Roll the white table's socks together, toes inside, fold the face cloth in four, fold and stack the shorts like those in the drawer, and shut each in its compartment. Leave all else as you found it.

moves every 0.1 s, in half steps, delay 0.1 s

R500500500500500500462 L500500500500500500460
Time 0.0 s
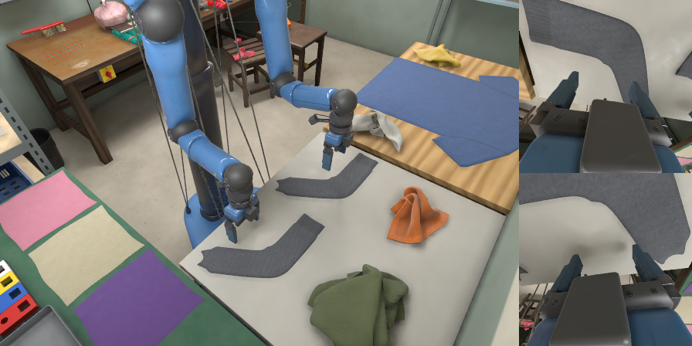C546 R482717398500600500440500420094e434669461 L558702457500600500440500420094e516667521

R509496512500508500500 L509502505500500500460
R522488531500518500500 L522504510500500500460
R529484542500524500500 L531506515
R532484546500528500500 L532506516500502500461
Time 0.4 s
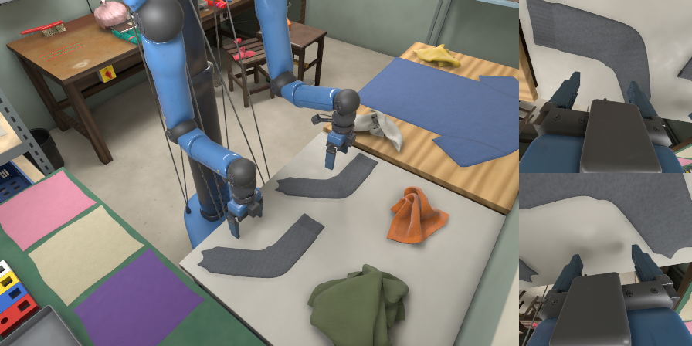C546 R485716402500600500433500426084e433669461 L561703459500600500440500420081e517667522

R533482544501528498500 L532506516
R534484542501526498500 L532506516
R531484543500526500500 L531506515
R531484543500526500500 L531506515
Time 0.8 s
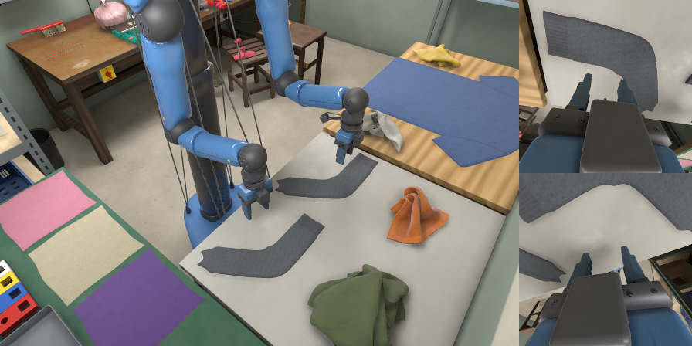C546 R493712412500600500419500442056e431669461 L568704462500600500439500421050e519666522

R533484544501528498500 L532506516500502500500
R533484544501528498500 L532506516
R533492547503528499500 L534508517
R536504550503532499500 L535514520
